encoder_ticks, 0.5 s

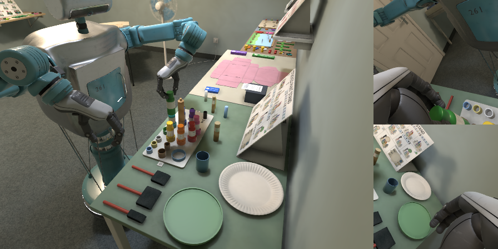R joints 135 77 -101 114 96 -71 16, 485 -333 1074, 0 0 -100, 92 38 0, 41, tips 15 19 124, 21 75 126, 4 75 125. L joints 111 20 -87 80 130 -79 -61, 470 7 1029, 1 0 -100, 51 86 1, 20, tips 15 -27 124, 22 -60 126, 4 -63 125. Torso joints 236. Base. Camera 854 -592 1419, -37 71 -61, 89 45 -1
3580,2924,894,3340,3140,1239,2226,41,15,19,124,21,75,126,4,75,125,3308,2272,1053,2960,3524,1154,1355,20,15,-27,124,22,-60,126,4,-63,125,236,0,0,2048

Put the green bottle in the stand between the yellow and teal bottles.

3579,2924,894,3339,3139,1240,2225,41,15,19,124,21,75,126,4,74,125,3229,2452,1001,3238,3440,1295,1410,5,16,-40,121,21,-51,123,4,-59,123,237,0,0,2048
